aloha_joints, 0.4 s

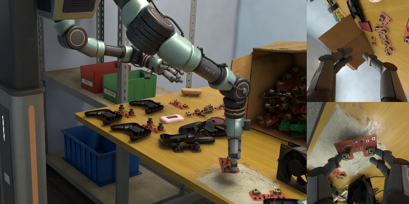R joints -26 63 81 66 -54 -51, 314 -604 59, 9 -3 -100, 74 67 5, 73, tips 0 -48 146, 12 48 147, -12 37 147. L joints 19 -7 58 72 -64 -135, 578 -39 152, 32 -91 -27, 50 41 -76, 23, tips 0 21 145, 12 -20 146, -12 -20 146. Torso joints 807. Camera -679 -1439 654, 59 74 -31, 79 -62 4
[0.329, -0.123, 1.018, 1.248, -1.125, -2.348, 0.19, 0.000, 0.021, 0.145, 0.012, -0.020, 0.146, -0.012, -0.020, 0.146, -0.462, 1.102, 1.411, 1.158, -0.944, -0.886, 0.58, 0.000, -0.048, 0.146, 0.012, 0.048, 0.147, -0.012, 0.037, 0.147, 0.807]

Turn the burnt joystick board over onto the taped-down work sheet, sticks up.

[0.329, -0.122, 1.017, 1.249, -1.125, -2.349, 0.19, 0.000, 0.021, 0.145, 0.012, -0.020, 0.146, -0.012, -0.020, 0.146, -0.429, 1.038, 1.276, 1.159, -0.915, -1.027, 0.46, 0.000, -0.042, 0.146, 0.012, 0.039, 0.147, -0.012, 0.037, 0.147, 0.807]
